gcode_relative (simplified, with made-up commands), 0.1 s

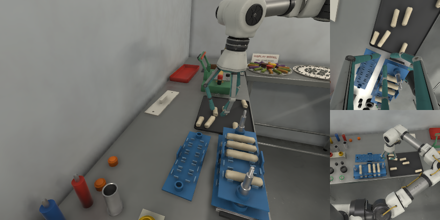R 517 -274 109, 6 0 -100, -99 9 -6, 38, tips 0 -26 199, 22 13 199, -22 12 199. Base. Camera 488 263 414, 35 -78 -52, -92 -40 -2

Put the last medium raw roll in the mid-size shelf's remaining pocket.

G91 G1 X6.5 Y-12.0 Z-10.3 A-0.2 B0.1 C-0.8 S38.0
